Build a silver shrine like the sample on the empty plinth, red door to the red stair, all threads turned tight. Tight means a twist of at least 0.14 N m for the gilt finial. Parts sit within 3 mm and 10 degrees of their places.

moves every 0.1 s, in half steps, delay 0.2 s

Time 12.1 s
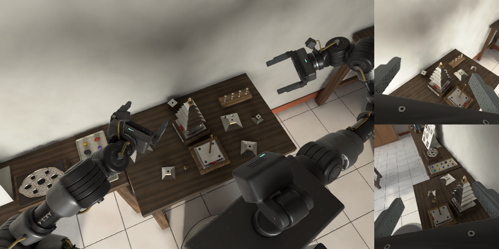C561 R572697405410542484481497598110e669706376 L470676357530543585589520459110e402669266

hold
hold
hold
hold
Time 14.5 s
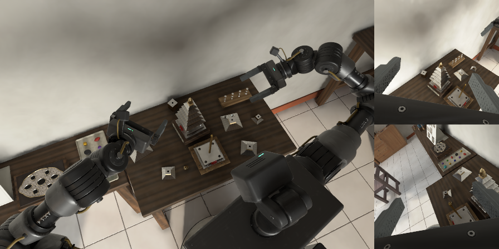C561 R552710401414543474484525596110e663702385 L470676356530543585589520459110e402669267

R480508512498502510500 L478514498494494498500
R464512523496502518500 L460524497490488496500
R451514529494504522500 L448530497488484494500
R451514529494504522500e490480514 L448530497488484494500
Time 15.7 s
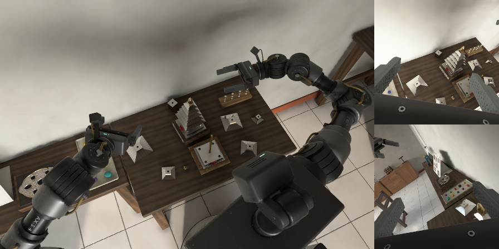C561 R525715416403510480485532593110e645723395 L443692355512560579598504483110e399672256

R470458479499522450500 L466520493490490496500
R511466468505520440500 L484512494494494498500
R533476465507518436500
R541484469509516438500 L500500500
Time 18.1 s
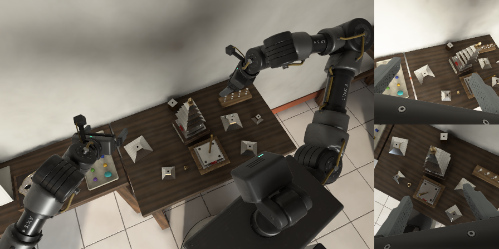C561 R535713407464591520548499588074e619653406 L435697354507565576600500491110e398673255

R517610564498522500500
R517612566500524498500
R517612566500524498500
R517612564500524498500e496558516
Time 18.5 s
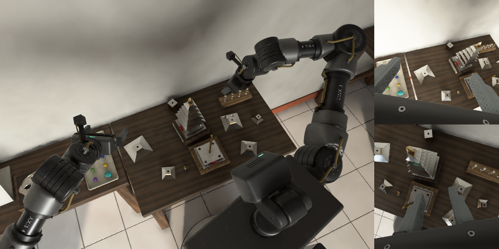C561 R538736420468592524561500579038e620666410 L435697354507565576600500491110e398673255

R517612564500524500500e498554512
R515610564502524500500
R517612564500524500500
R515610564500524500500
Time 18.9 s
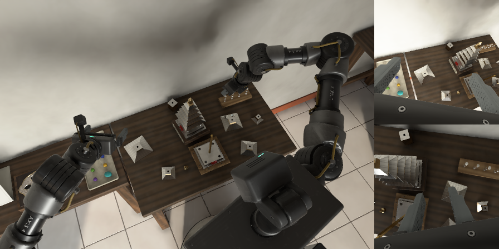C561 R542758433474592529574500568038e618678413 L435697354507565576600500491110e398673255

R517612566500524500500
R517610564500524500500
R517612564500524500500
R515606560500522500500e462552507
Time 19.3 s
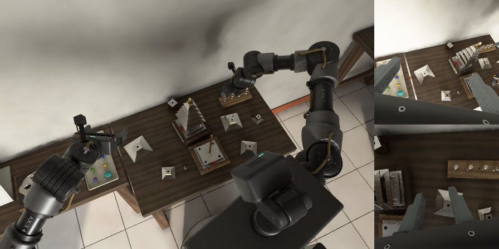C561 R545781446480593532584500555038e614690415 L435697354507565576600500491110e398673255

R513596556500520500500e458548505
R509580546500516500500e466550501
R507564536500514500500e470544499
R505546526500510500500
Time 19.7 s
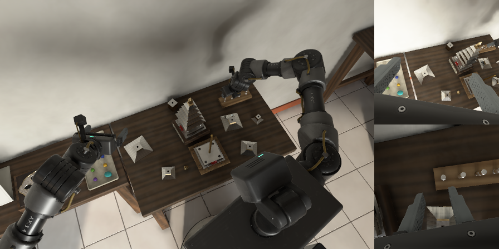C561 R548800458485593533591499542038e606700416 L435697354507565576600500491110e398673255

R504530518500506502500
R502516508
R500504502502502500500
hold
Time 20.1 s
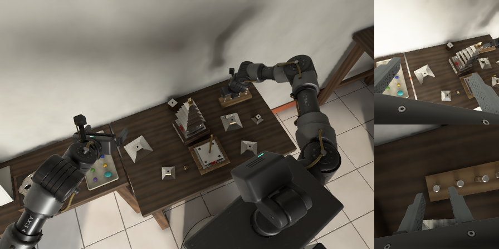C561 R549807462486593534593500538038e603705416 L435697354507565576600500491110e398673255

hold
hold
R496510506498500500487
R494520510
R494528510
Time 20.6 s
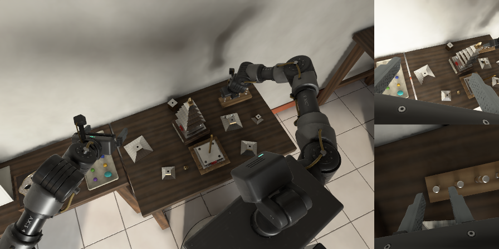C561 R549807462487593535593499537038e602706416 L435697354507565576600500491110e398673255

R496528508500500502500
R498532504
R500530502
R500528500
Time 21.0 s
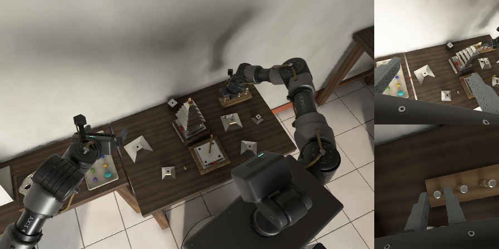C561 R548813464486593533593500537025e599710415 L435697354507565576600500491110e398673255

R498524500
R500516498
hold
hold
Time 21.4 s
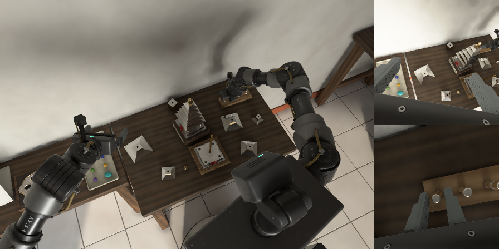C561 R548819464486593533593500537025e597713415 L435697354507565576600500491110e398673255

hold
hold
R500500502500500500475
hold
hold
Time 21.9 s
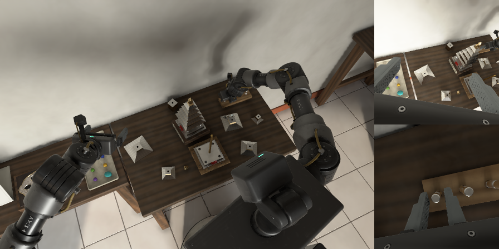C561 R548819464486593534593500537025e597713415 L435697354507565576600500491110e398673255

R500498498
hold
hold
R500500500
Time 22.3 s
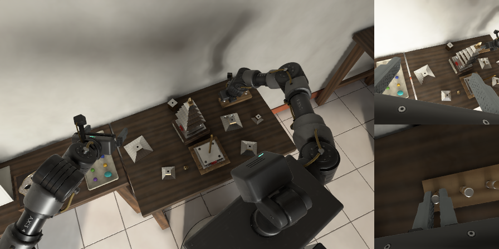C561 R548819464486593534593500537011e597713415 L435697354507565576600500491110e398673255

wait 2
R500488500
R500474498
R500458496
R502454486
R505454464
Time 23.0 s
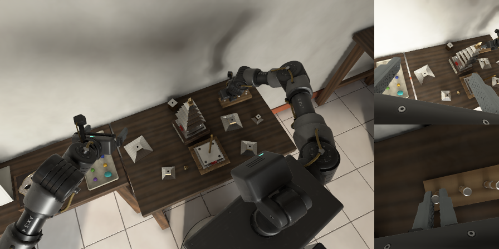C561 R548816464486593534593501537011e598712415 L435697354507565576600500491110e398673255

R511462436e542466501
R516464410e548464499
R518462396e552474495
R520460384498498498500e546476495
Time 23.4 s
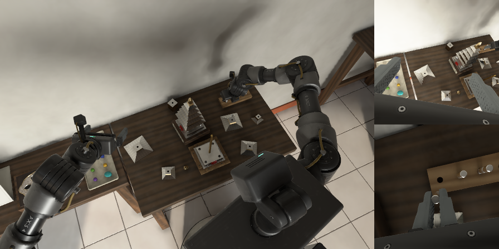C561 R550806452486593534593500537011e607703415 L435697354507565576600500491110e398673255

R518460380
R510468376
R502478374500498500500
R488494374
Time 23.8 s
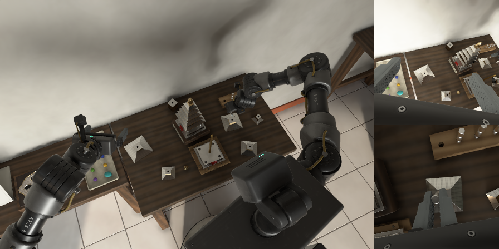C561 R553799432486593534592500538011e614700414 L435697354507565576600500491110e398673255

R476510374e414520512
R464524379498498498500e376528512
R456532381e350540503
R456536389e338546489
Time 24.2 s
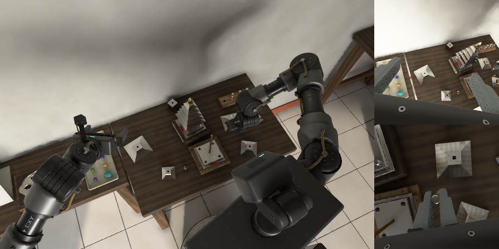C561 R550798407485593534592500539011e607702416 L435697354507565576600500491110e398673255

R458534399e334542475
R466528415500500500500e343524465
R471522431e363514459
R481514454e403506464
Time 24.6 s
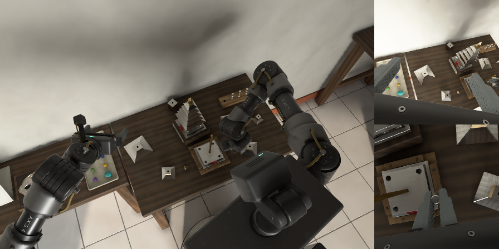C561 R541806384485593533592500540011e568711412 L435697354507565576600500491110e398673255

R489510468e433502473
R494504484
hold
R500500500500498500500
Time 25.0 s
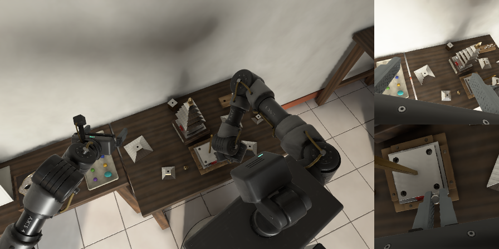C561 R538808377485593533592500540011e553712406 L435697354507565576600500491110e398673255

hold
hold
hold
R498504506
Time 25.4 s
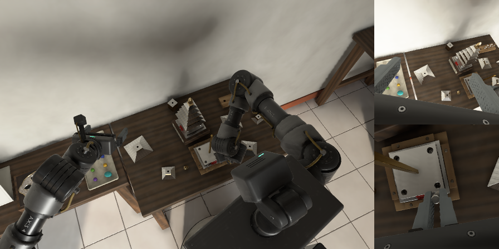C561 R538808377485593533591500541011e553712406 L435697354507565576600500491110e398673255

R496508514
R494512518
R494514518
R496514512
R498514504
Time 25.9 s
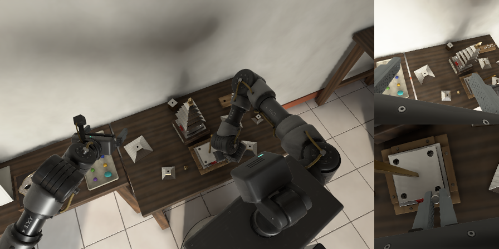C561 R537810379485593533591500541011e558713408 L435697354507565576600500491110e398673255

R500512500
R500512500
R500512500
R500514500
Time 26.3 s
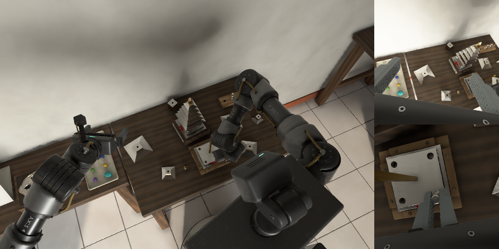C561 R536812380485593533591500541011e560715408 L435697354507565576600500491110e398673255

hold
hold
hold
R500500500500500500515
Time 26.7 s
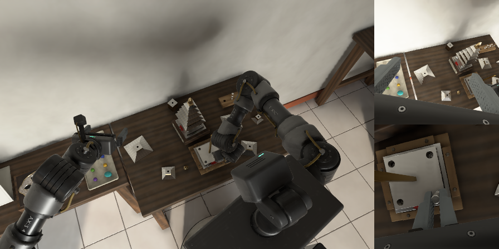C561 R536814380485593533591500541011e561716408 L435697354507565576600500491110e398673255

hold
hold
hold
hold
hold
